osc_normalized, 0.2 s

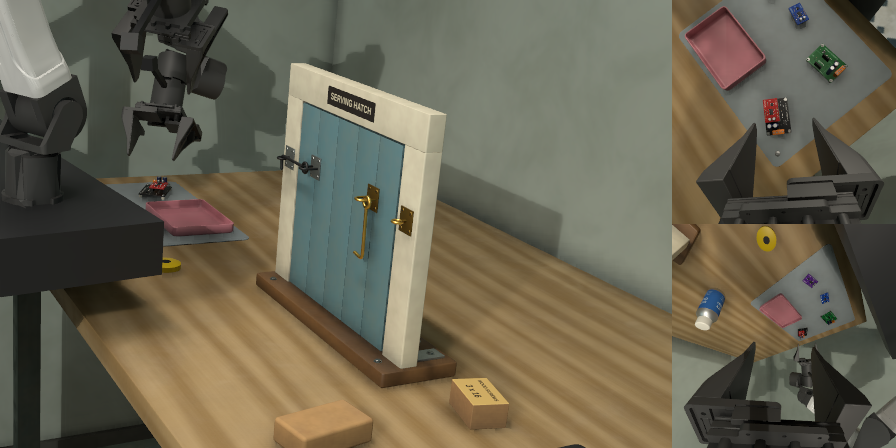R 279 -186 251, 33 40 -86, -66 75 9, 75. L 423 131 69, -33 -39 -86, -76 65 1, 75. Camera -350 -1433 483, 58 76 -29, 81 -58 9

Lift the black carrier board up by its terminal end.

[0.094, 0.269, -0.063, 0.081, -0.093, 0.176, -1.00, 0.007, -0.006, -0.027, 0.000, 0.006, 0.016, -1.00]
